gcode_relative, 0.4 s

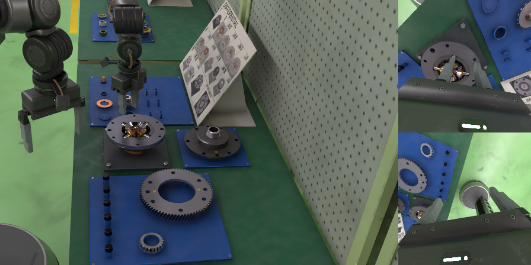R 420 -361 311, 0 0 -100, -73 -69 0, 110. L 516 110 117, 0 0 -100, 55 83 0, 44. Base. Camera 707 -1318 987, 2 83 -55, 100 3 9

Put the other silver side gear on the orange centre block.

T2 G91 G1 X-15.7 Y97.1 Z-1.9
